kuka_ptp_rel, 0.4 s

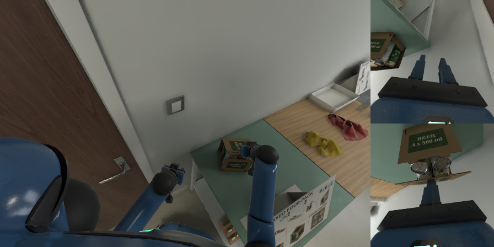R joints -4 5 115 6 -85 -10, 566 -159 245, 56 15 -82, -26 97 0, 0. L joints -25 -27 139 -14 -81 23, 370 141 226, 58 0 -82, 0 100 0, 36. Torso joints 816. Base. Camera 104 22 918, 62 19 -76, 29 -96 0

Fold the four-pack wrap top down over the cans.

R: PTP_REL {A1 0.39, A2 -3.11, A3 -1.26, A4 0.29, A5 4.33, A6 -0.84}
R: GRIP(0.4)
L: PTP_REL {A1 -0.09, A2 -0.07, A3 0.06, A4 -0.06, A5 0.00, A6 0.08}
